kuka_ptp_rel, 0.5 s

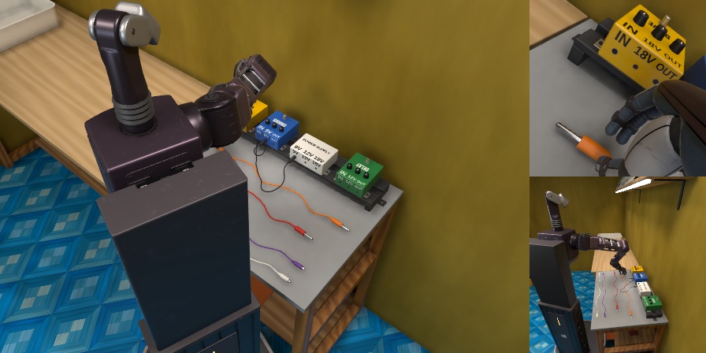R joints 71 47 -128 89 -148 63 -26, 465 -334 41, 15 6 -99, 36 -93 0, 20, tips 13 25 104, 20 57 105, 5 57 105, -8 34 55, -18 33 50. Torso joints 801. Base. Camera -618 124 1136, 59 -34 -73, -50 -87 0

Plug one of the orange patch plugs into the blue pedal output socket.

PTP_REL {A1 -1.29, A2 -1.31, A3 0.41, A4 -3.02, A5 0.75, A6 -1.25, A7 -0.01}
GRIP(24.5)
